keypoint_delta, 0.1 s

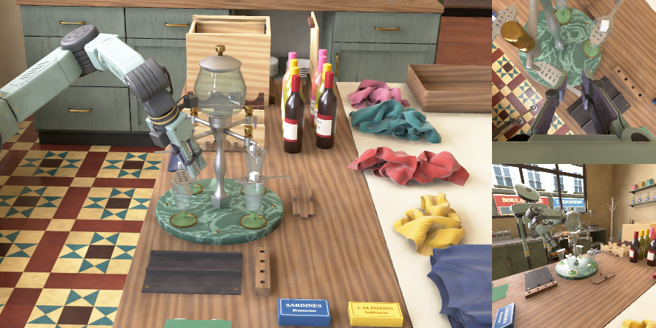R -112 661 1442, 32 89 34, 74 -1 -67, 26. Base. Camera 858, 1 42 91, 100 -2 0

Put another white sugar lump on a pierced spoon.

R449493515487505495490506498 B500500500
